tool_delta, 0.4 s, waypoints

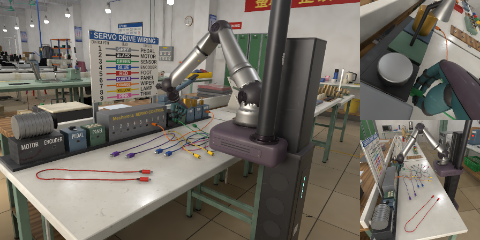R -13 343 1376, -14 98 13, 67 0 74, 10, tips 14 34 124, 22 59 125, 4 59 125, -10 40 59, -21 40 54. Base. Camera 403, 1 25 97, 100 -4 0

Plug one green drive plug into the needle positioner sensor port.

R499501500500500500490t504526489i498484494m501487494r500501498l500501498 B500500500
